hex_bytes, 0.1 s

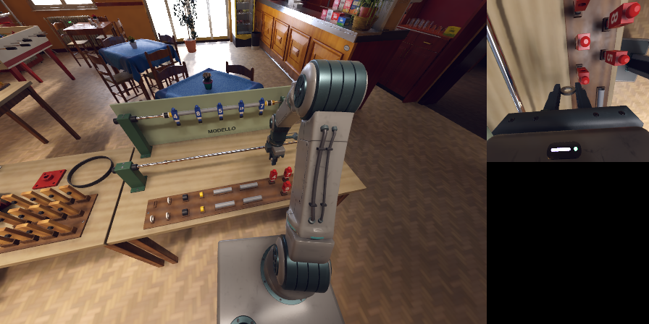R 146 613 533, 0 100 -1, 22 -1 -98, 28. Base. Camera 765, 0 76 65, 100 0 0

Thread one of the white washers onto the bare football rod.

9377F87F1800800800FFC800800800
